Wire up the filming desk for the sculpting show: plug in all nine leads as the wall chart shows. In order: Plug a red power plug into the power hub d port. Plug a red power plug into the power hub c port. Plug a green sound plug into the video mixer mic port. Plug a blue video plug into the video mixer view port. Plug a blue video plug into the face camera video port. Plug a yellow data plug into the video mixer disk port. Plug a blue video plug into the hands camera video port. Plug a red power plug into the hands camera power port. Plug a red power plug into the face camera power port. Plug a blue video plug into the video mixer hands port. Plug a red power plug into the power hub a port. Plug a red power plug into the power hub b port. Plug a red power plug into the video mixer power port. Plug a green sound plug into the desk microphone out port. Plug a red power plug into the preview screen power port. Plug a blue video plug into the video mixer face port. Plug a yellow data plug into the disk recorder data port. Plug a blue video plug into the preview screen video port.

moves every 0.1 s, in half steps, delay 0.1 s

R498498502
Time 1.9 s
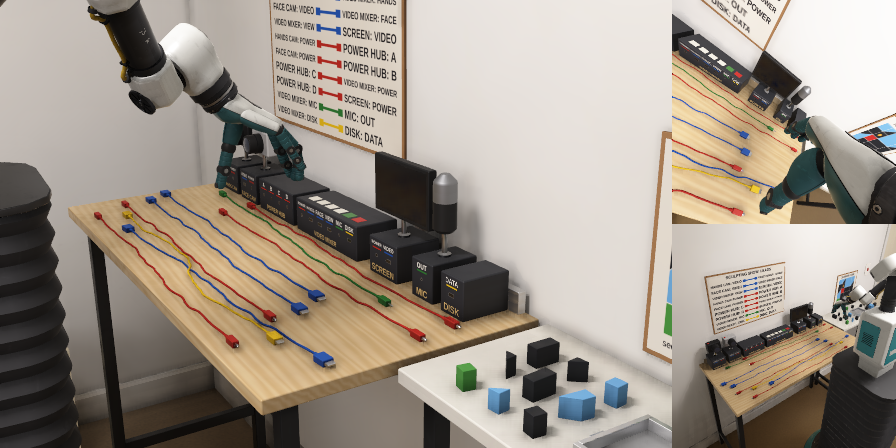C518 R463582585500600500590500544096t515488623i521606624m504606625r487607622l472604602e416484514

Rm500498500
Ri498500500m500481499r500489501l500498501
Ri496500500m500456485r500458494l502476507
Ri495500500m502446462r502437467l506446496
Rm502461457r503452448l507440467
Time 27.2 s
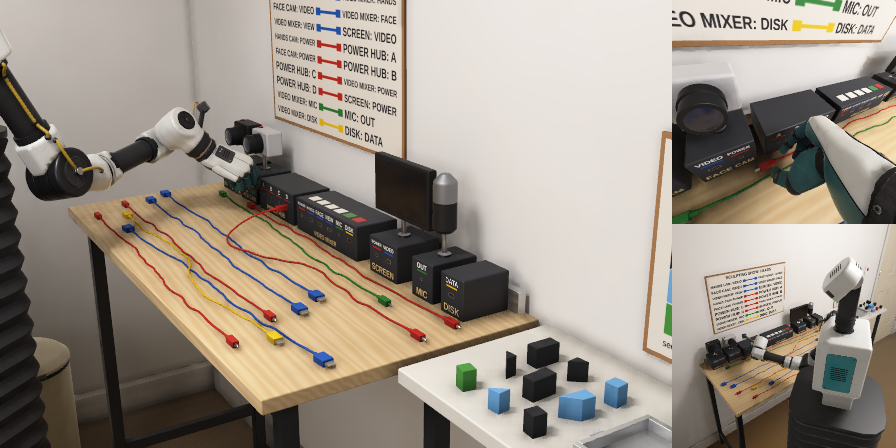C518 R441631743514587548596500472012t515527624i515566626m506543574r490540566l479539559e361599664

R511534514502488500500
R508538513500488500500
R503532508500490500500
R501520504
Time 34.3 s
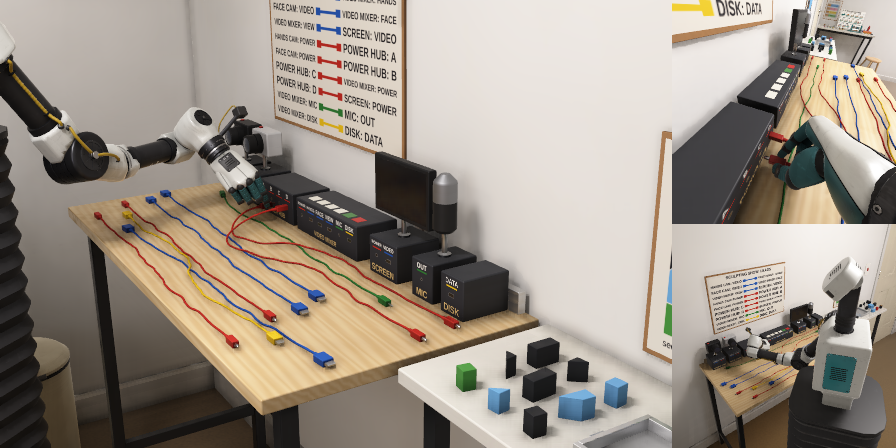C518 R453633723542587524549500413002t515533624i516556626m506544567r490542559l479541554e367593674

Rt501507498
Ri501493498m500500499
hold
Rr500500499l500500499
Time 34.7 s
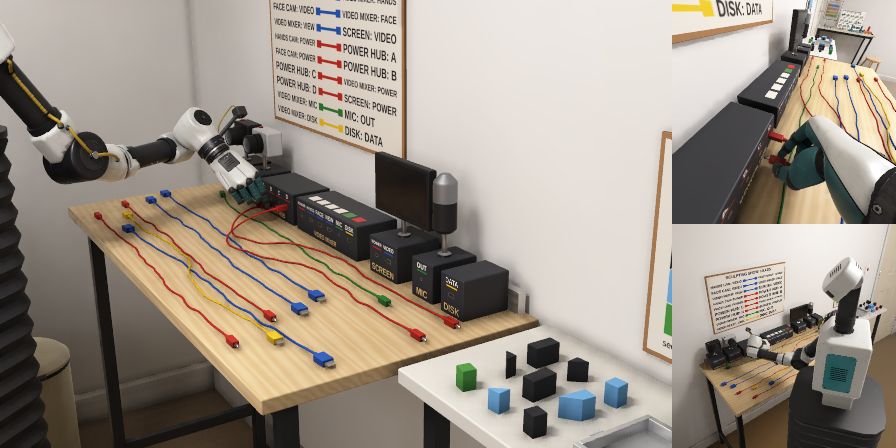C518 R453633723542587524549500413002t515534624i516556626m506544567r490542559l479541554e367593674

hold
hold
R500496498500502500500
R502494498500504500500
R502494500500504498500
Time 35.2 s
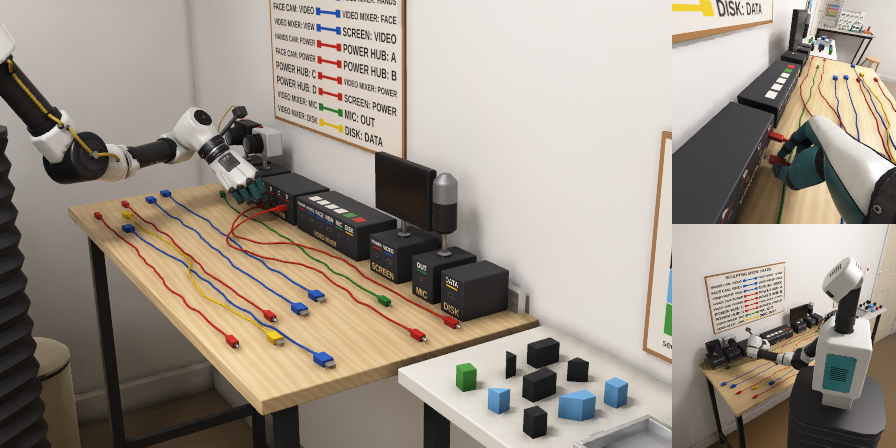C518 R453633723542587524548500413002t515534624i516556626m506544566r490542558l478541553e367593674

R500494502502504498500
R502496502
R505496503500500500500
R505496503
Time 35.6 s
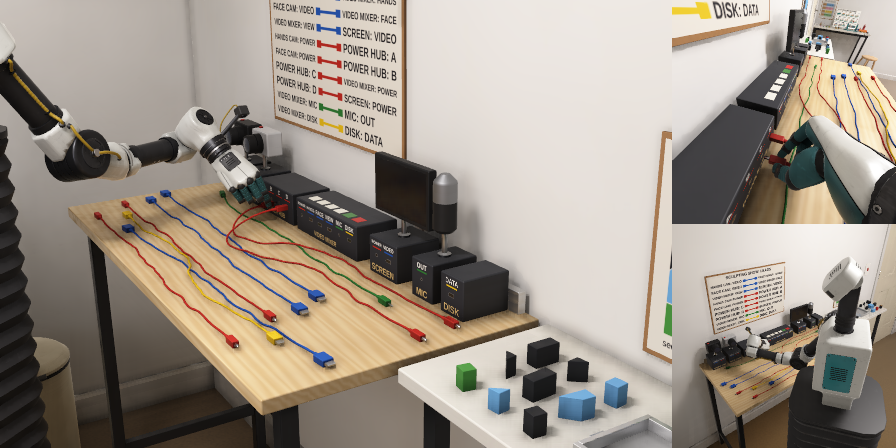C518 R454633723544587523546501411002t515534624i516556626m506544566r490542558l478541553e367592675

R505494503
R504496501
R502496502
Rt501508498m500500499
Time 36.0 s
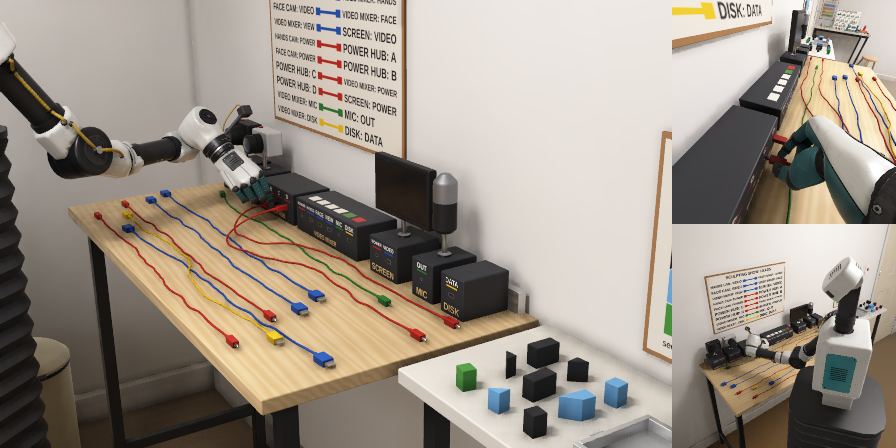C518 R456633724543587523546500411002t515534624i516556626m506544566r490542558l478541553e368591676

Rt502509498i502491497r499501499l500501499
Rt502510497i502489496m500501498
Rt502511497i502488496r500501498
Rt502512496i502487495m500500498
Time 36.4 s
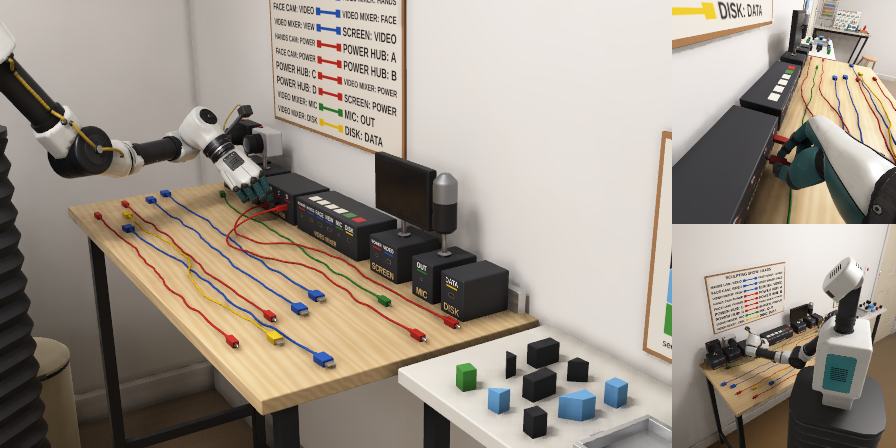C518 R456633724543587523546500411001t515534624i516556626m506545565r490542557l478541552e368591677

Rt502513496l500500499
Rm500500499
hold
R500496502500504500500t503520492i504479491m500500501l501500501
R503498508500512500500t504529487i506471485
R504498511500514500500t505530487i506470485l501500500
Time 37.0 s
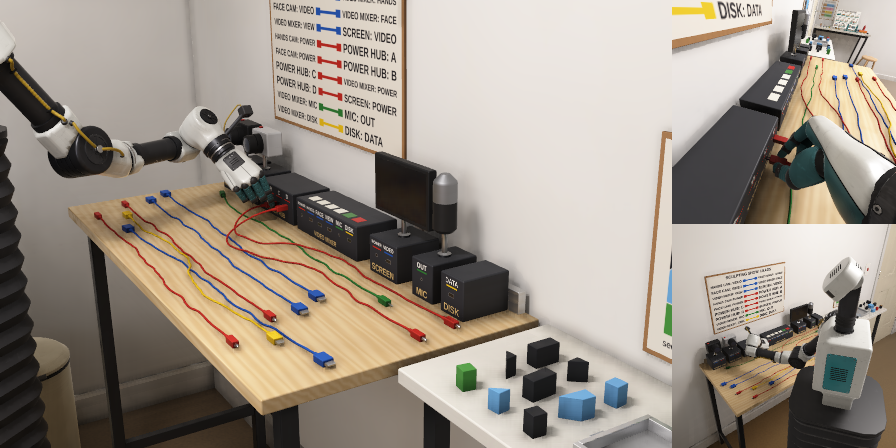C518 R456633724544587522544500410000t515535624i516556626m507545563r490543556l478541551e369590679

R506496511500512500500i506470484m500500499
R508496511502508500500
R512496510t506528487
R514496512
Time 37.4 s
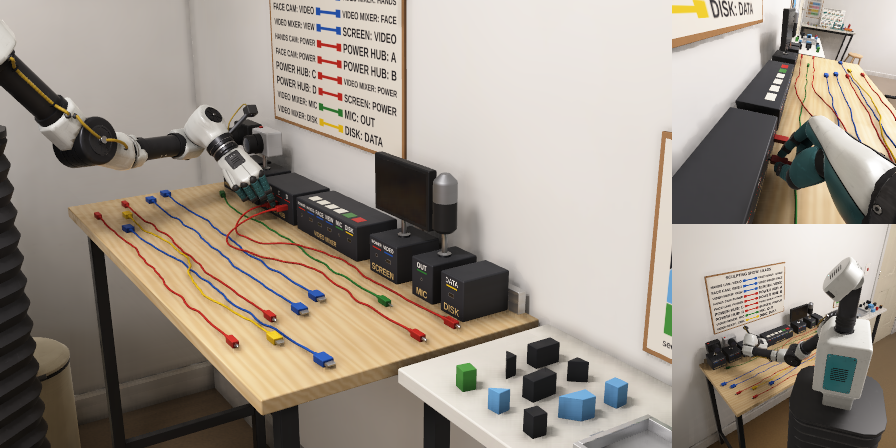C518 R457633725545587518537500407000t513536624i516557626m507545563r490543556l478541551e370587683

R516498511
R512498510
hold
hold
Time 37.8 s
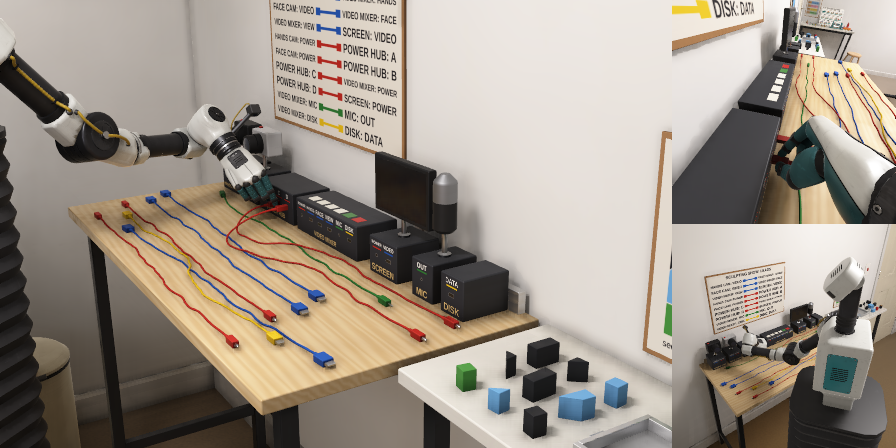C518 R458633726545588518537500407000t512537623i516557626m507545563r490543556l478541551e371586685

R503496504t505515495i503482493
R496496501t500501500i500498500
R496496501t500498500i500502500
R494492501t500496500i500503500
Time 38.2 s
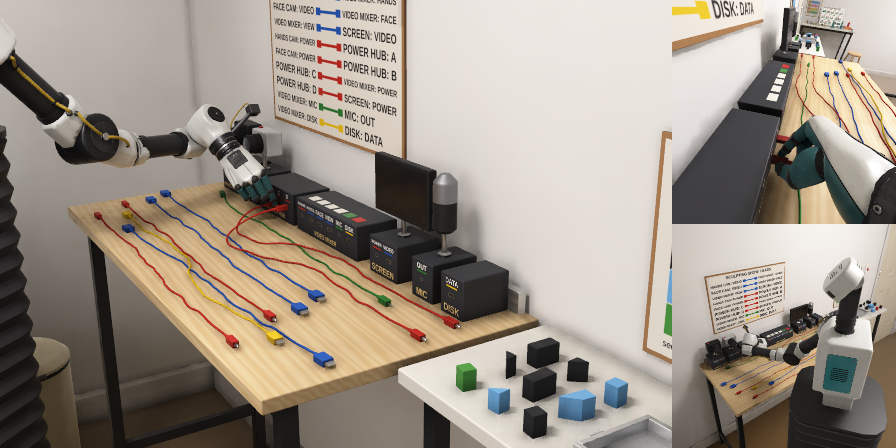C518 R458633726545587519537501407001t512536624i515559627m507545563r490543556l478541551e370587683

R480470499500498500500t501492500i499508499m500500502r500499502l500499501
R464444502500492498500t502493500i499508498m500499505l500499503
R452436514500472498500t502496501i500505499m500497506r500498506l500499503
R446444530500452500500i500501500m500499506r500499504l501499505
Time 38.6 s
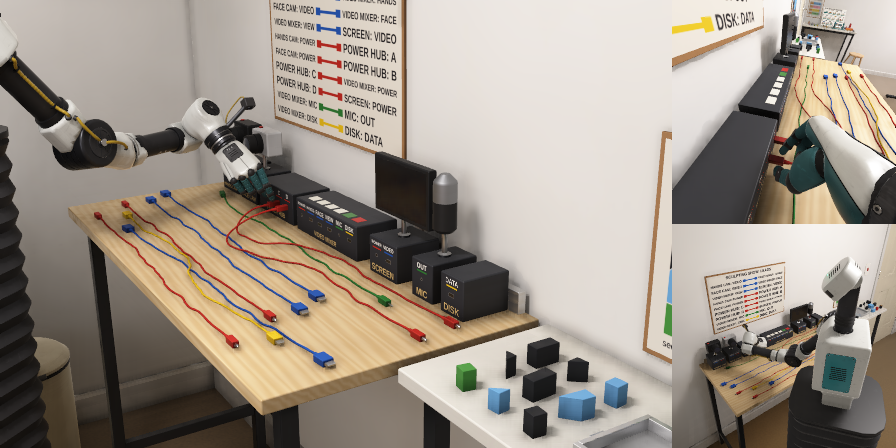C518 R454627726545587520539501408011t513529624i515566625m507544565r490542558l478541552e368589681

R448458541500442500500m500501504
R454470549500440498500t501500500i500498500m500501504r500500502l500500503
R458480552500440498500l500500502
R460484552500442500500r500500502l500500502
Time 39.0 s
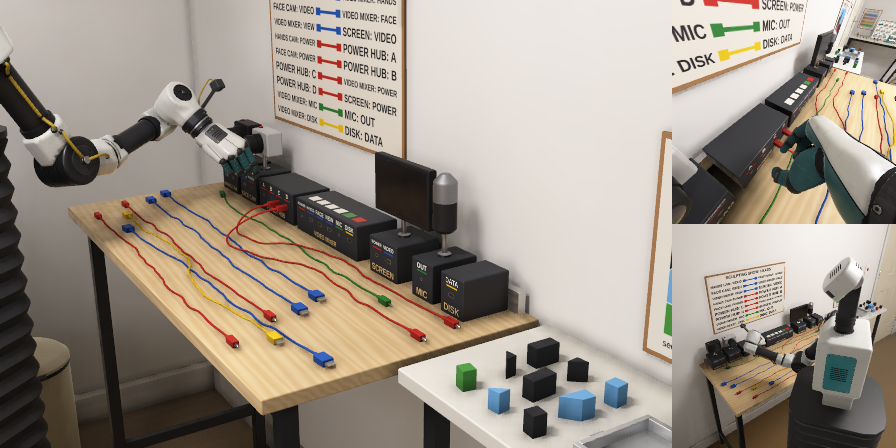C518 R444618735534587535572500430012t515528624i515567625m507544572r490541562l479540557e361596674

R462488553502440500500m499500502r500500502
R462494553502440500500r500500502
R465498555502442498500m500500501r500500502
R465504557500440498500
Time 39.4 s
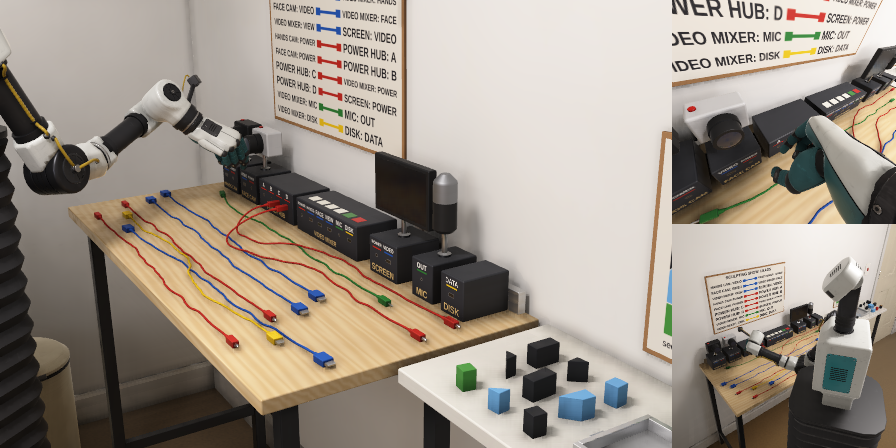C518 R434616749514587548596500472012t515528624i515566625m506543574r490541565l479540559e357598670

R467510556500440500500
R467516556502440500500
R470528552502446500500
R475538545500452500500
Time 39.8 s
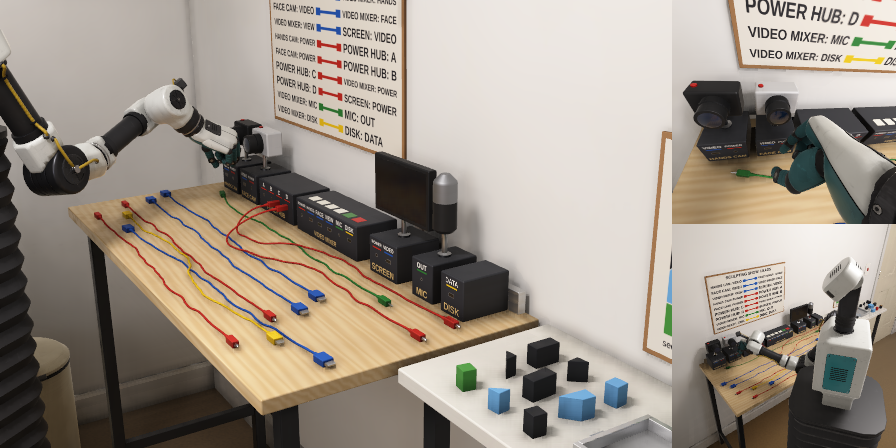C518 R427619759496587549599499510012t515528624i515566625m507543574r490541566l479540559e358598670

R483546531500470500500
R489550518
R493532507
hold
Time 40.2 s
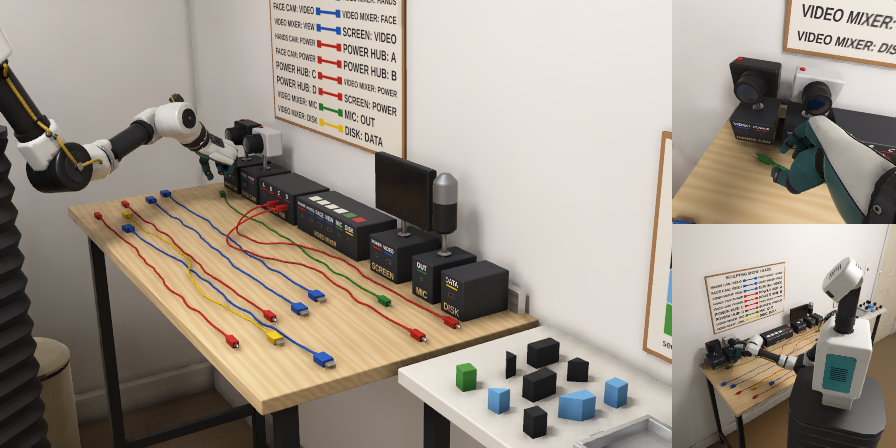C518 R423630767484587547594499533012t515528624i515566625m507543574r490541566l479540559e358597672

hold
R498498498
hold
hold
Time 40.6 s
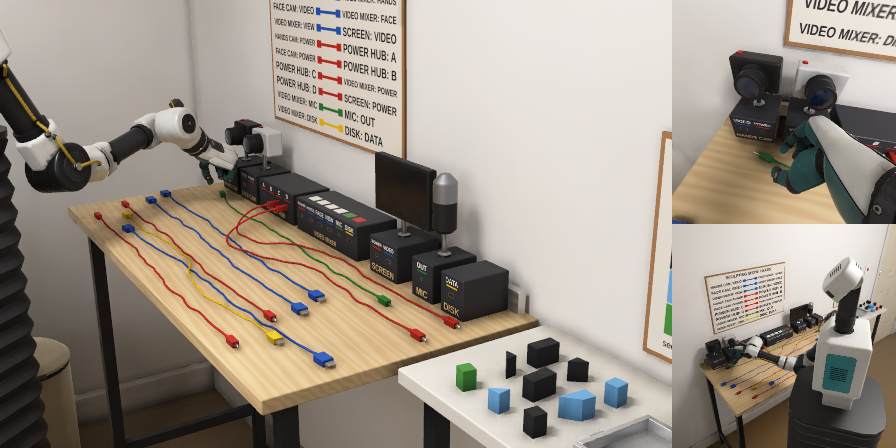C518 R423631767484587547594499533012t515528624i515566625m507543574r490541566l479540559e358597672

hold
R499514520500514498500
R501530538501528496500
R497538539501528496500
R497538527501524496500
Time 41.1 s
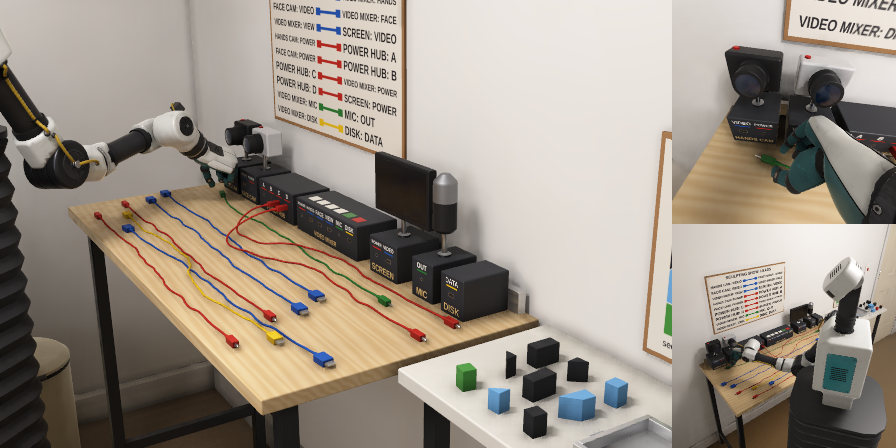C518 R424634771490587549597498524012t515528624i515566625m507543574r490541566l479540559e356596677

R498526513
R496512503
R498500498500502498500
hold
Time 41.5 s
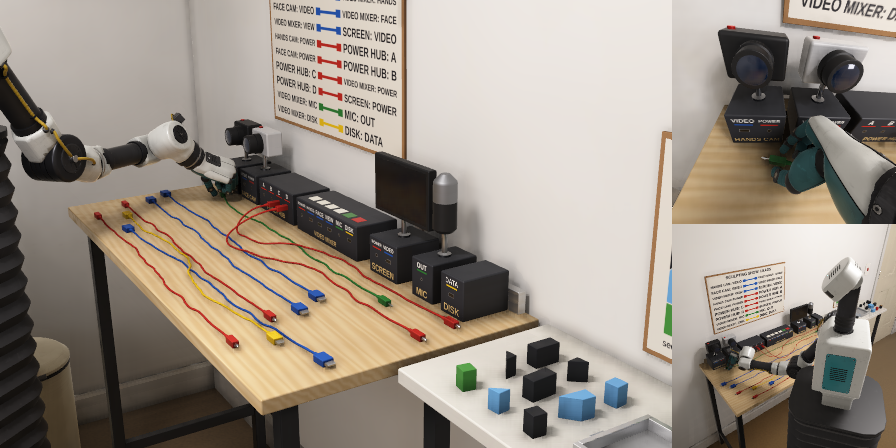C518 R424640775497587550599496513012t515528624i515566625m507543574r490541566l479540559e353595682

hold
hold
Rt500504500i501490500
hold
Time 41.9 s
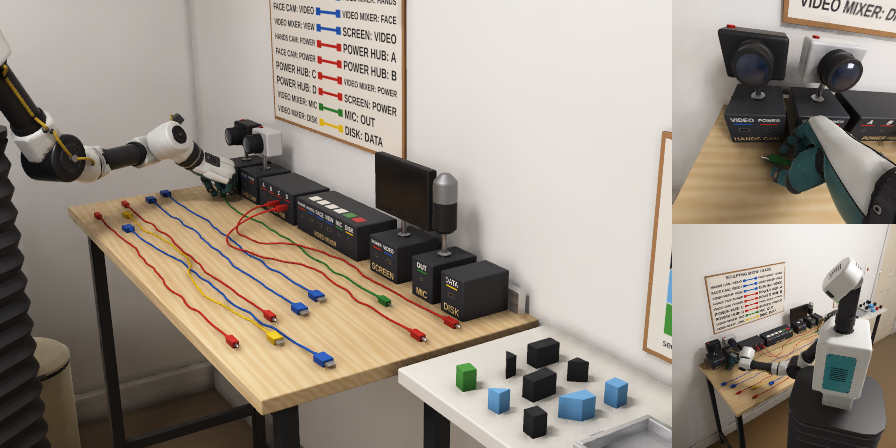C518 R424641775497587550599496513011t515528624i515566625m507543574r490541566l479540559e353595682

Rt499504500i500495500
Rt499504500i500497500
Rt499504500
Rt499502500
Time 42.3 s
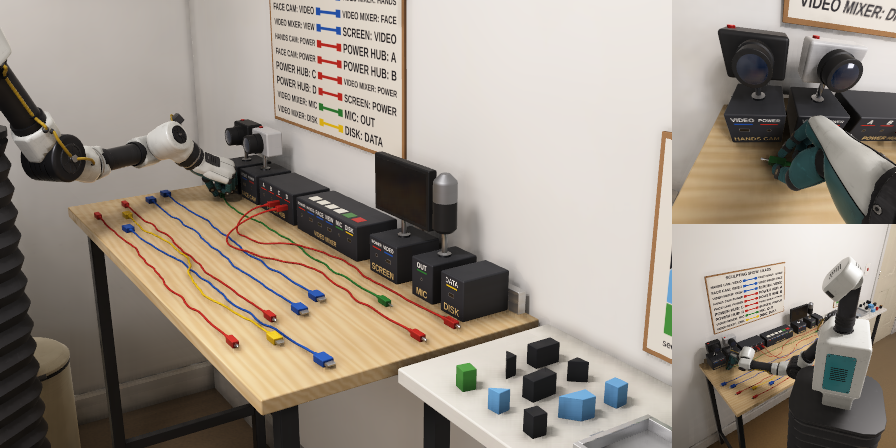C518 R424640775497587550599496513003t515533625i516558626m506543574r490541566l479540559e353595682

Rt500504498i501495498m500500499r500500499
Rt501509497i502490496m500500497r500500497l500500498
Rt501512496i502488495
Rt501513496m500500497r500500497l501500497
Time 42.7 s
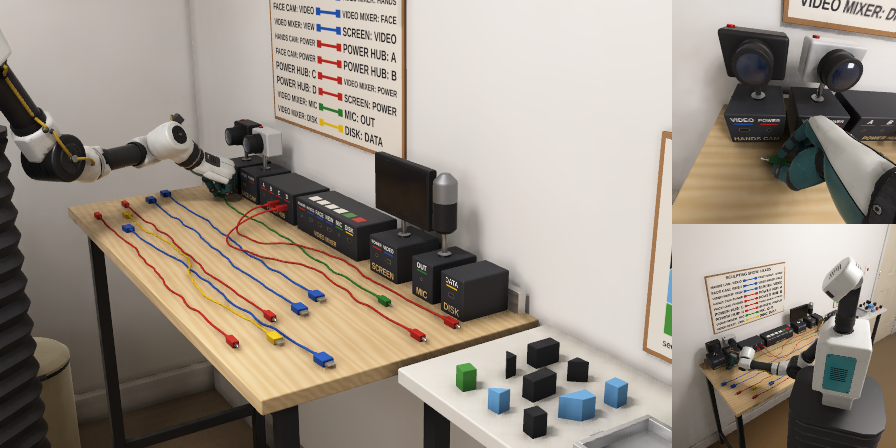C518 R424641775497587550599496513001t515533624i516556625m507543572r490541564l478540558e353595682

R499482496t501509498i501493498m500500497r500500497
R500458490500502500500t500506499i500496499m500500497l501501498
R503436469500512500500i501495499m500500497r500500497l500500498
R506424438500528502500i501494498m500500497l500500498
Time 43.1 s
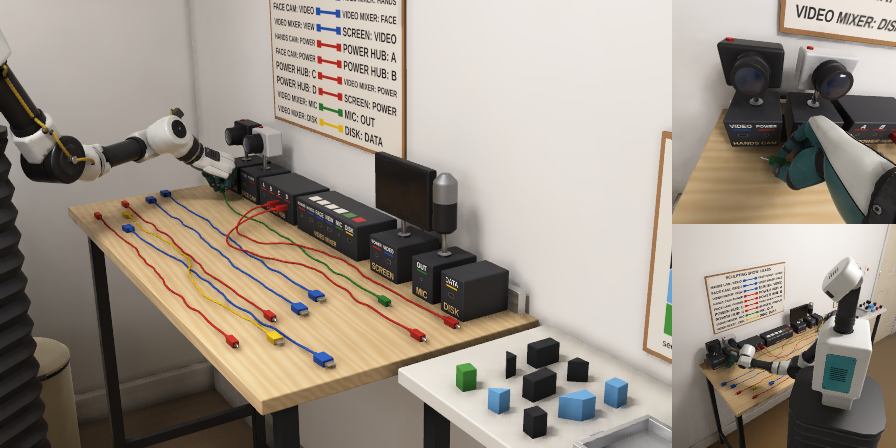C518 R425633772499587550600496509002t515534624i516557626m507544568r490541560l479540555e353596680

R511430411500542502500t500506498i501493498m500500497r499501498l500500498
R518440393500548502500t500508497i501492497m500500497r499501498l500501498
R527456384500550502500t501510497i502491497
R532468381500548502500t501511496i502490496m500501498r500501498l500501498
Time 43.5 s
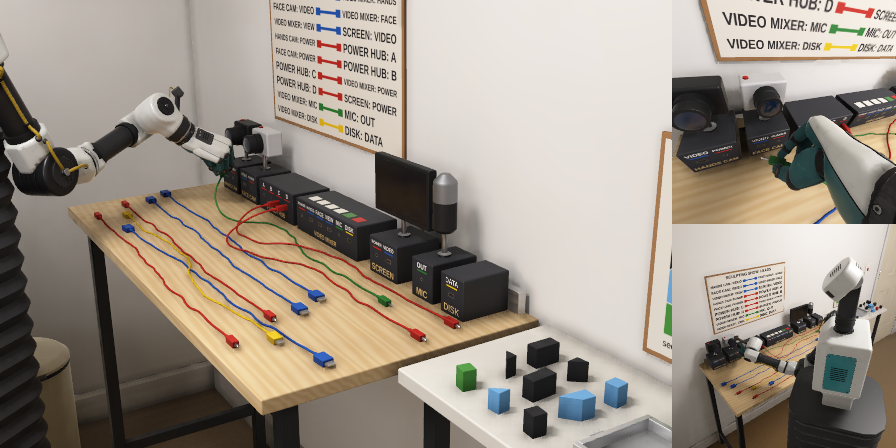C518 R428622754512586549598497481002t515534624i516556625m507544565r490541558l478541553e352599672

R536476380498548502500t501513496i502489496
R540482379498548502500t502514495i502487495m500501498r500501499
R545488383498546502500t501513496r500501499
R549492384498544502500
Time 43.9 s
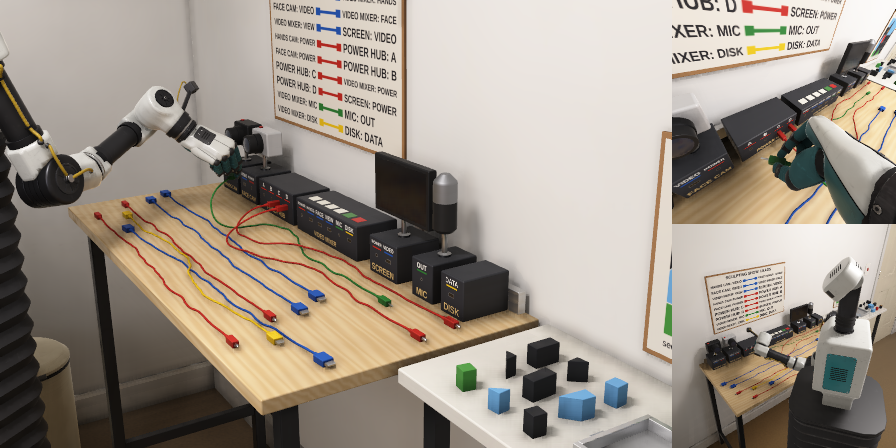C518 R437618728526587542586499449001t516534624i517556625m507545563r490542556l478541551e358601659

R553494383498542502500
R556498387500540500500
R560500388500538500500t501511497i501489496
R563504392498534502500t501513496i501488495
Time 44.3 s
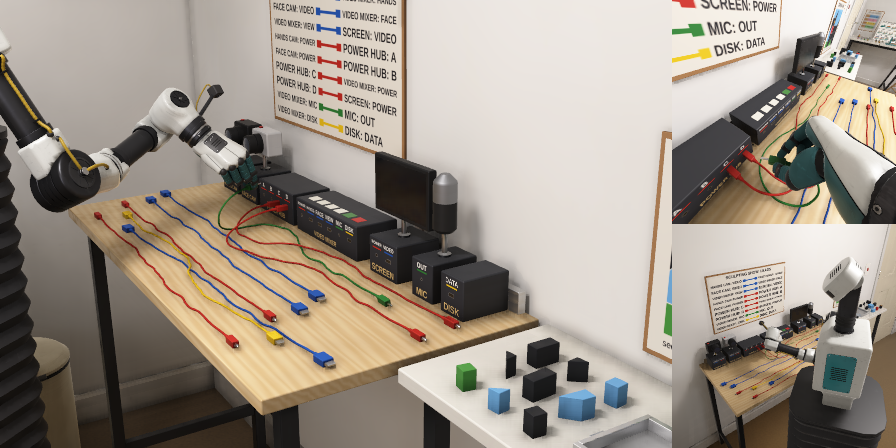C518 R449618704537587533567500426002t516534624i517556625m507545563r490543556l478541551e370596643

R567506395498530502500t501511496i501489496
R571512396498524500500t501510497i501491497
R574516402498516500500t501511496i502490496
R577522408500508500500t501513496i502488495
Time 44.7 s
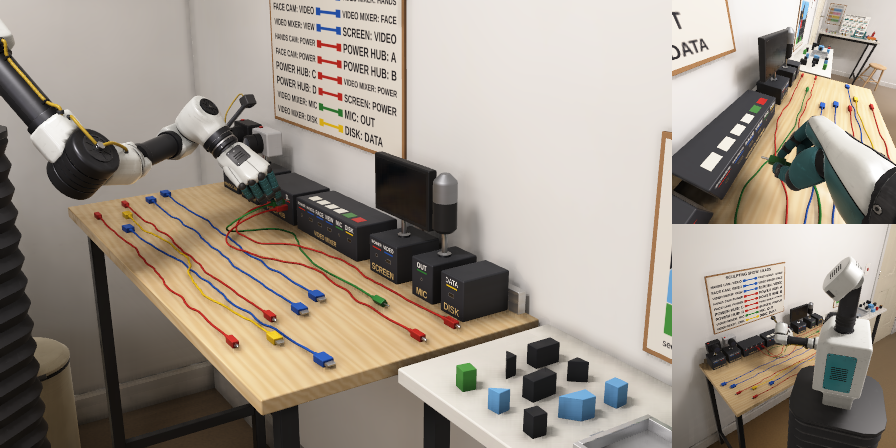C518 R465621681542587525551500414002t516534624i516556625m507545562r490543556l478541551e384585627

R577528420i502487495
R572536435
R558538460
R542538483
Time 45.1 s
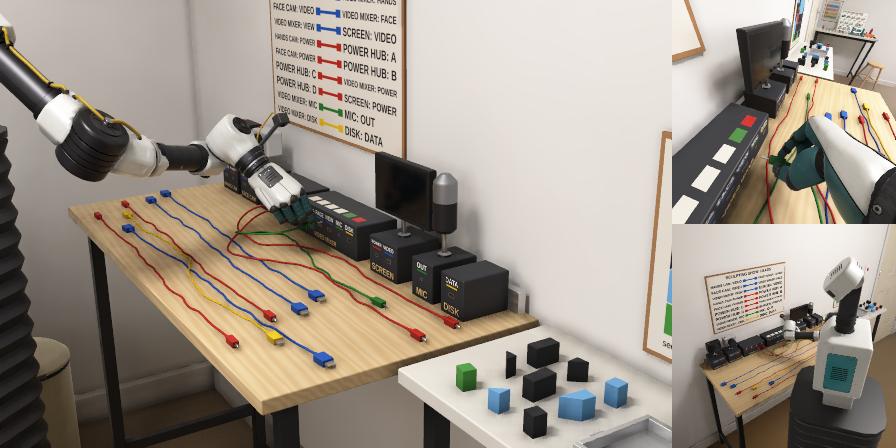C518 R481628665542587524549501413002t516534624i516556625m507545562r490543556l478541551e391574619

R522528498
R507514503
Rt501511497i502489497
Rt500507498i501494498
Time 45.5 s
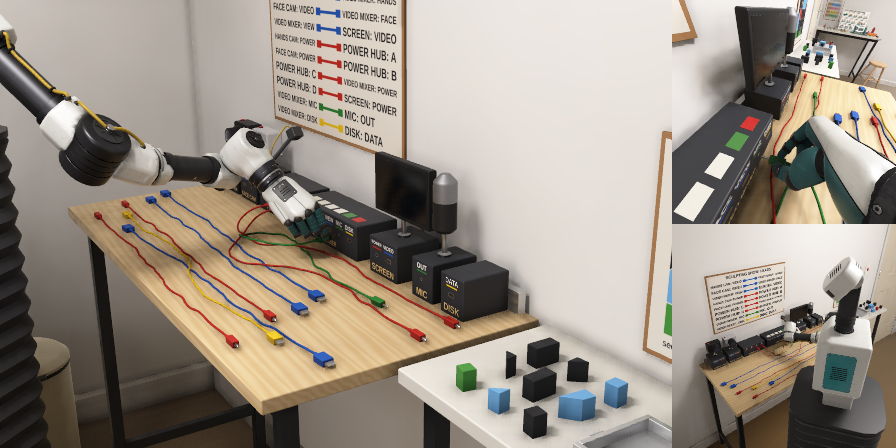C518 R486633663542587524549501413002t516534624i516556625m507545562r490543556l478541551e390578624

Rt500505498i501495498m500500501
Rt500505499m500500502r500500501l500500501
hold
Rr500500501
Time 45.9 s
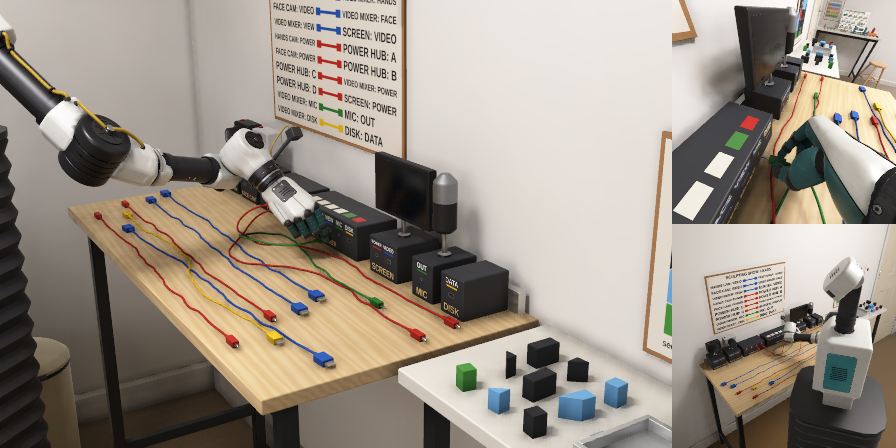C518 R486633663542587524549501413003t516533624i516556625m507545564r490543557l478541551e390578624

hold
hold
hold
R500496502500502498500
R503494504500504498500
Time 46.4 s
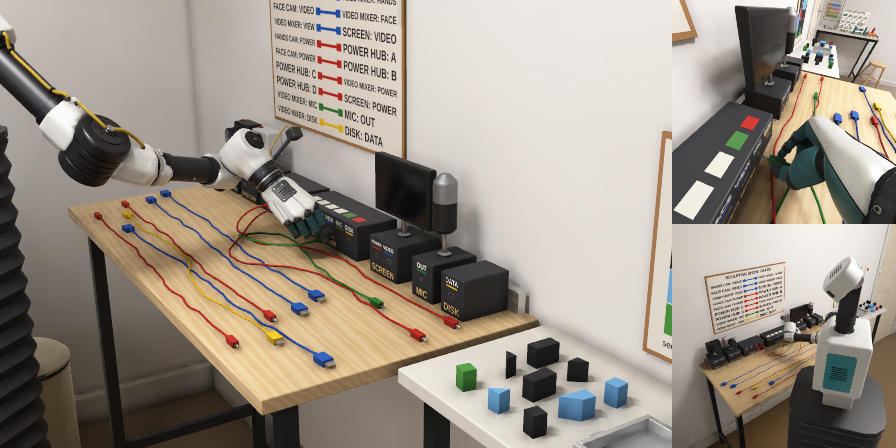C518 R486633664542587524549501413003t516533624i516556625m507545564r490543557l478542552e390578624

R503494504
hold
R502496502
R503496504
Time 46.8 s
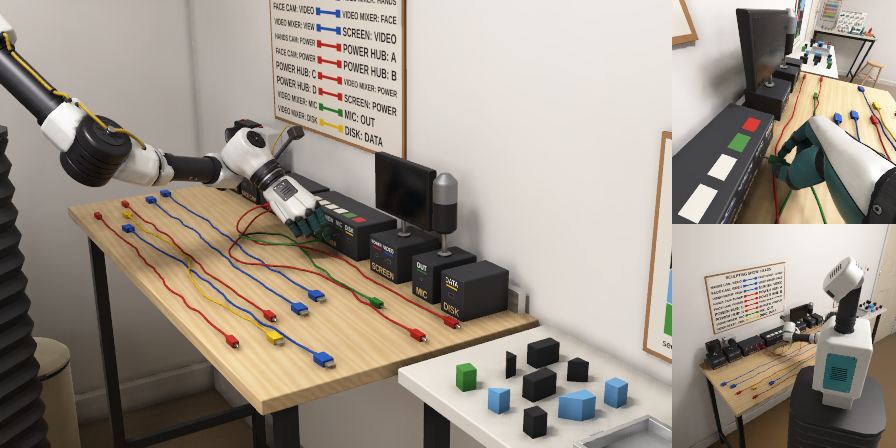C518 R487633664543587523548500412003t516533624i516556625m507545564r490543557l478542552e390579626

R503496506
R503496506
hold
hold
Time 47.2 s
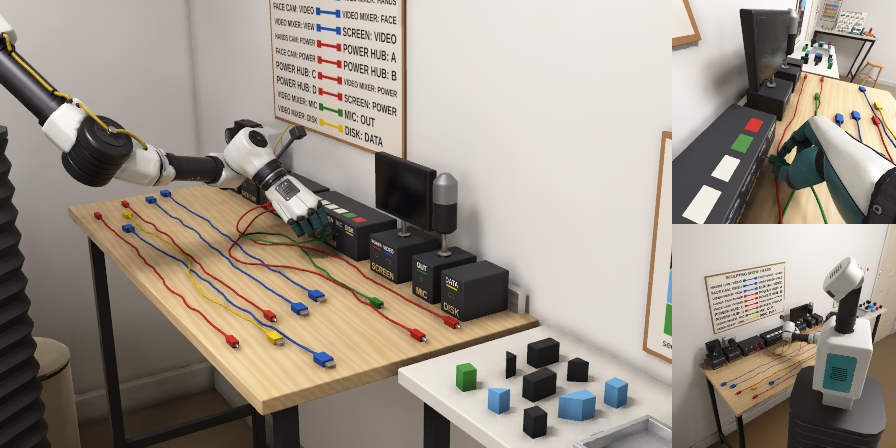C518 R488633665543587523548500412003t516533624i516556625m507545564r490543557l478542552e390579628

hold
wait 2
R500496502502504500500t500510496i501491497m500499501r500500501
R505498505502508500500t501514495i502488496m500499500r499500500l501500500
R506498509500510500500t501515495i502486495m500500499r500500499
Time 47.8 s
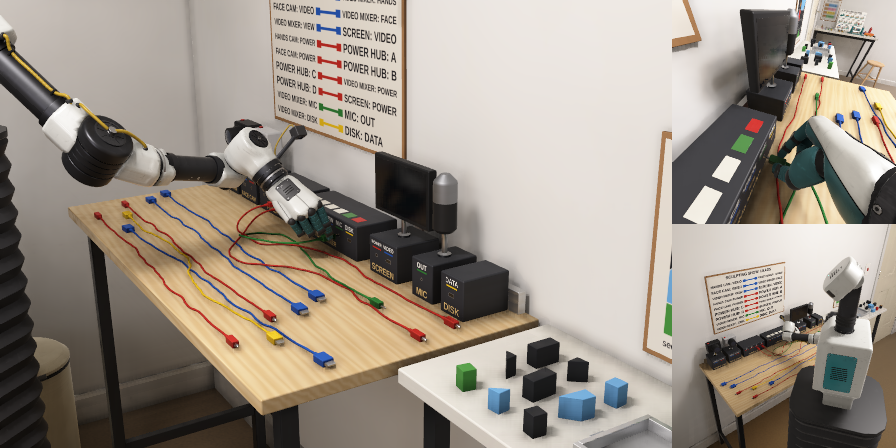C518 R488633665544587523547501412002t516534624i516556625m507545565r490542557l478542552e390579628

R506496511500510498500t502517494i503482493
R508496511500508498500t503520493i504479491r500501499l500500499
R508498511t504522491i505476489
R510496510t504525489i505474487m500500499
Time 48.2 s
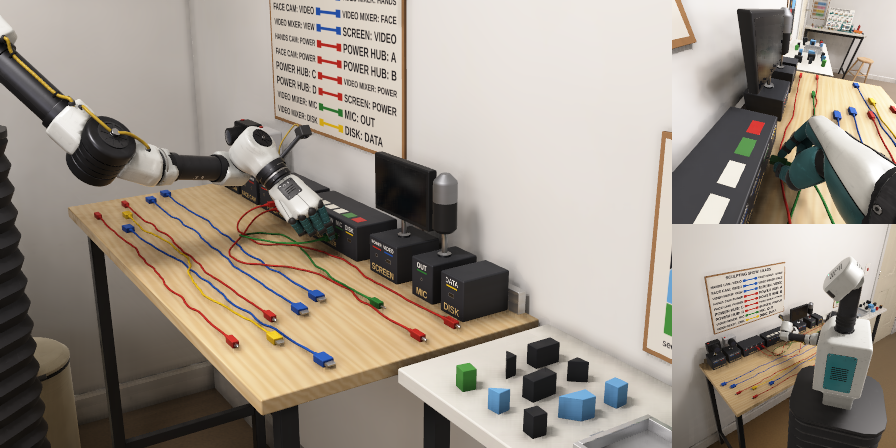C518 R489633666545587520540500409000t514535623i516557625m507545564r490543557l478542552e390581635

R512496512t505527488i506471485r500500499
R514496512
R515496514t507526488
R512498512
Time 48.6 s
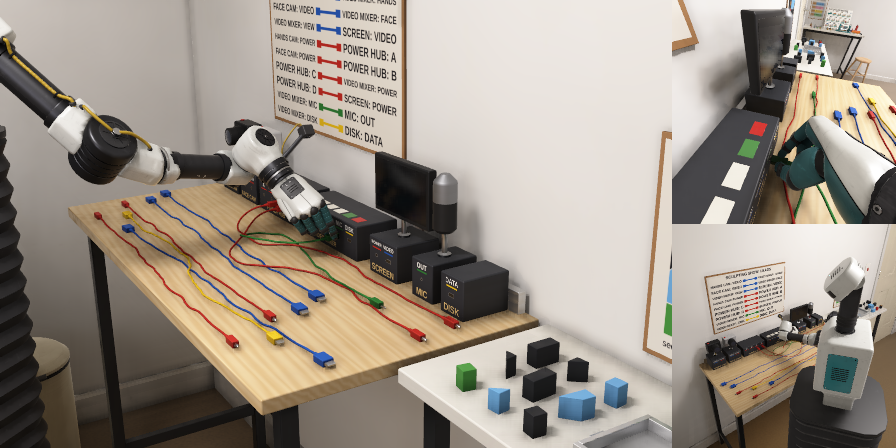C518 R491633666545587520540500408000t513536623i516557625m507545563r490543556l478542551e391581638

hold
hold
R503498506t506520492i504477490
R496498503t502507498i501492497
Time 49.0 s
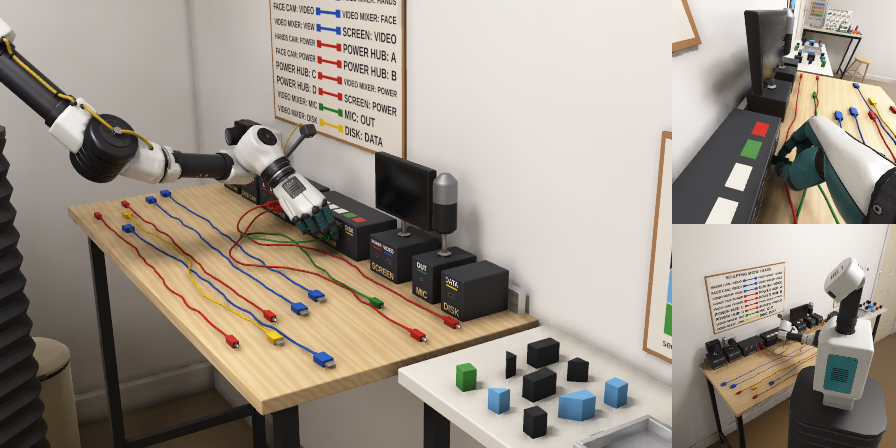C518 R491633667545587520540500408000t513537623i516557625m507545563r490543556l478542551e391581639

R496496503t500499500i500501500
R494492503t499497500i499503500
R478472502t500495500i500504500
R454452502t501488500i499512499m500499505r500498504l500499504
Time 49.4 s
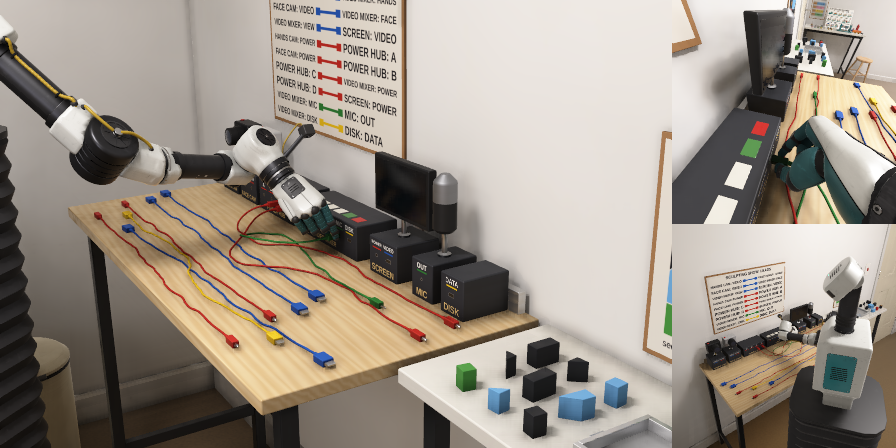C518 R491633667546587520540500408003t513535623i516560626m507545563r490543556l478542551e391581637

R423444511t501491501i499511499m500499504r500499503l500499503
R400446521t502494501i500507500m499499508r500498507l501498506
R388458532500498502500m499500506l500500503
R381468541500492502500i500499500m500500506r500500504l500500503
